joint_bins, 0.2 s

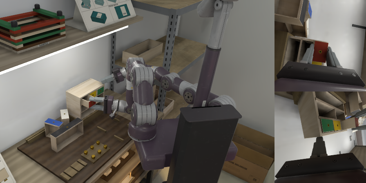R joints -29 91 -12 24 -108 -58 88, 581 306 235, 1 93 -38, -100 1 0, 0. L joints -2 38 49 93 76 -90 -91, 420 390 187, 29 96 0, 0 -1 100, 40. Torso joints 753. Base. Camera -866 490 1042, 83 -23 -51, -22 -97 8

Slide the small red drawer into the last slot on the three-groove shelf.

128 127 128 130 129 128 127 1 136 132 123 122 120 130 121 83 128 128 128 128
